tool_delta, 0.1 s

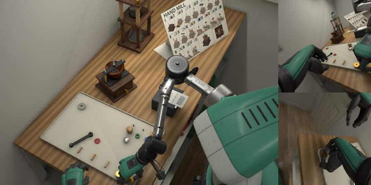R -43 1143 471, -1 100 0, -94 -1 -34, 11, tips 18 28 106, 18 64 108, 6 43 68, -10 40 61, -21 40 55. L -201 1035 452, 13 83 54, 20 51 -84, 16, tips 15 -32 124, 21 -62 125, 4 -62 125, -13 -63 122, -28 -65 109. Base. Camera 2004, -1 78 63, 100 1 0

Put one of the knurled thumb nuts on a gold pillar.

R500500498500500500497t500501499i501496499m500500498r500501498l500501499 L500500500500500500501t500500500i500500500m500499500r500499500l500501500 B500500500
